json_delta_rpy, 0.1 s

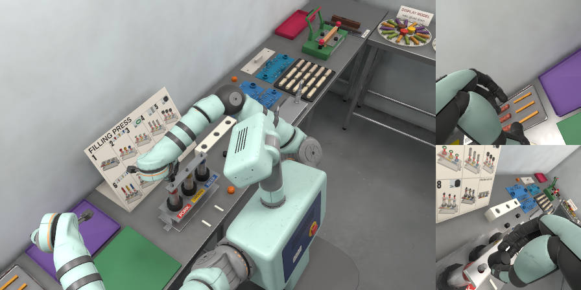R 405 55 260, 1 -1 -100, 26 -97 1, 17, tips 12 25 104, 20 54 105, 5 55 105. L 452 440 334, 0 0 -100, -97 -26 0, 21, tips 14 -16 90, 14 -62 92, 5 -37 63. Base. Camera -123 524 1181, 39 -54 -75, -81 -59 0

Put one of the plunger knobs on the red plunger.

{"right": {"position": {"x": 0.2, "y": 0.9, "z": -5.6}, "rotation": {"roll": -0.2, "pitch": -0.1, "yaw": 0.0}, "grip": 0.03}}
